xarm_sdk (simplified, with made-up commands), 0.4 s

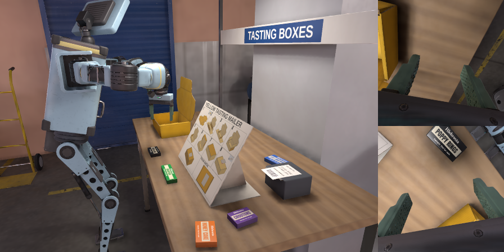R 371 -297 973, -4 0 -100, -86 52 4, 90. L 408 245 972, 18 0 -98, -1 100 0, 60. Base. Camera 147 -1505 1326, 27 91 -31, 95 -30 -4
right.set_servo_cartesian([370.9, -296.5, 973.1, 177.9, -1.4, -121.1])
right.set_gripper_position(692)
left.set_servo_cartesian([408.4, 245.1, 971.6, -179.8, 10.7, -179.4])
left.set_gripper_position(466)
base.move(0.0, 0.0, 0.0)

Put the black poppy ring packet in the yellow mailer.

right.set_servo_cartesian([326.9, -355.3, 927.4, 179.6, -0.3, -91.7])
left.set_servo_cartesian([408.7, 245.9, 971.1, -179.9, 10.4, -179.4])
base.move(0.1, 0.0, 0.0)
